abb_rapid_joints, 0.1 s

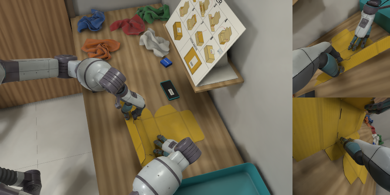R joints 83 28 -53 68 83 -80 -92, 846 -127 5, 30 -2 -96, -39 91 -14, 36, tips 72 128 92, 38 178 118, 6 190 125. L joints 79 28 -49 113 43 -110 61, 674 54 155, -27 -2 -96, -96 -7 27, 0, tips 21 -49 151, 31 -66 154, 6 -67 154. Torso joints 443. Base. Camera 549 -699 1239, 16 61 -78, 96 -26 0
T_ROB_R: MoveAbsJ [82.7,27.6,-52.6,68.2,83.3,-79.5,-91.6], vmax, fine, tool0;
T_ROB_R: g_MoveTo 36.0;
T_ROB_R: Set_thumb [72.0,127.9,91.6];
T_ROB_R: Set_index [37.7,178.1,118.0];
T_ROB_R: Set_middle [6.1,190.5,124.6];
T_ROB_L: MoveAbsJ [79.3,28.4,-49.1,112.6,43.0,-109.9,60.6], vmax, fine, tool0;
T_ROB_L: g_MoveTo 0.0;
T_ROB_L: Set_thumb [21.0,-49.0,151.4];
T_ROB_L: Set_index [31.0,-65.6,154.0];
T_ROB_L: Set_middle [6.0,-66.7,154.1];
Set_torso [443.0];
Set_base [0.0,0.0,0.0];

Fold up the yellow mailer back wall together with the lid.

T_ROB_R: MoveAbsJ [82.9,27.6,-54.2,69.0,80.4,-78.8,-90.3], vmax, fine, tool0;
T_ROB_R: g_MoveTo 21.0;
T_ROB_R: Set_thumb [71.8,128.0,91.7];
T_ROB_R: Set_index [38.7,173.1,124.0];
T_ROB_R: Set_middle [9.1,184.5,131.6];
T_ROB_L: MoveAbsJ [88.1,28.7,-54.7,101.7,53.4,-105.9,59.8], vmax, fine, tool0;
T_ROB_L: Set_thumb [25.5,-74.8,140.5];
T_ROB_L: Set_index [29.0,-46.6,145.0];
T_ROB_L: Set_middle [6.8,-56.4,148.6];
Set_base [0.1,-0.1,0.0];
